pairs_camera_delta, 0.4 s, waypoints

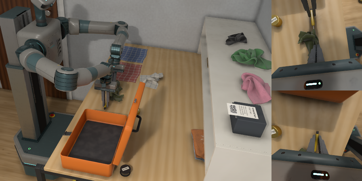R -188 88 1678, -6 82 57, -98 -15 12, 14. L -159 -18 1806, -13 96 26, -98 -16 11, 3. Base. Camera 1068, 6 -82 -57

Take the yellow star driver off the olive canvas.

R: position x=-1 y=+2 z=-7 grip=-14 | L: position x=+0 y=-1 z=+0 rotation rx=-0.1 ry=+0.0 rz=-0.1 grip=-3 | base forward=+0 left=+0 turn_left=+0.0
